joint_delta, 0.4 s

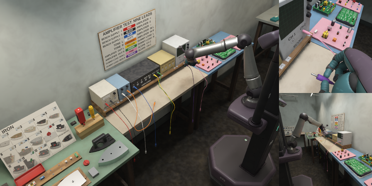R joints 6 29 40 88 -59 76 142, 593 93 956, 37 10 -92, 9 -99 -7, 0, tips 17 35 106, 19 55 108, 6 44 66, -10 42 58, -21 41 53. Torso joints 547. Base. Camera -464 1393 2113, 60 -46 -65, -65 -76 -6

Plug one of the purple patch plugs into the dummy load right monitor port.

R456631464392435507551500t500502499i501496497m500500500r500500501l500500500 B500500500
